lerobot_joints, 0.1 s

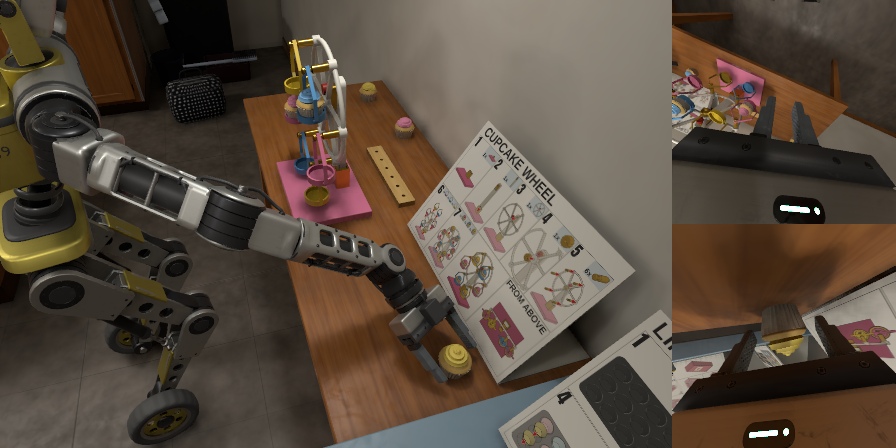R joints 77 54 -121 44 -136 48 107, 506 -708 32, 22 -80 -55, 96 27 0, 82. L joints 140 67 -98 122 -53 91 -128, 318 202 372, 18 -29 -94, 18 95 -26, 24. Torso joints 338. Base. Camera 117 -960 768, 36 62 -70, 86 -50 0
{"right_j1.pos": 77.0, "right_j2.pos": 54.4, "right_j3.pos": -121.1, "right_j4.pos": 44.2, "right_j5.pos": -135.7, "right_j6.pos": 47.6, "right_j7.pos": 107.3, "right_grip.pos": 74, "left_j1.pos": 140.2, "left_j2.pos": 66.8, "left_j3.pos": -98.1, "left_j4.pos": 122.1, "left_j5.pos": -52.7, "left_j6.pos": 90.6, "left_j7.pos": -128.0, "left_grip.pos": 22, "t1.pos": 338.3, "forward.pos": 0.0, "left.pos": 0.0, "turn_left.pos": 0.0}

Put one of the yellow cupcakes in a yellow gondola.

{"right_j1.pos": 77.0, "right_j2.pos": 54.3, "right_j3.pos": -121.1, "right_j4.pos": 44.0, "right_j5.pos": -135.6, "right_j6.pos": 47.6, "right_j7.pos": 107.3, "right_grip.pos": 51, "left_j1.pos": 140.1, "left_j2.pos": 66.7, "left_j3.pos": -98.1, "left_j4.pos": 122.1, "left_j5.pos": -52.7, "left_j6.pos": 90.6, "left_j7.pos": -128.0, "left_grip.pos": 22, "t1.pos": 338.3, "forward.pos": 0.1, "left.pos": 0.0, "turn_left.pos": 0.0}
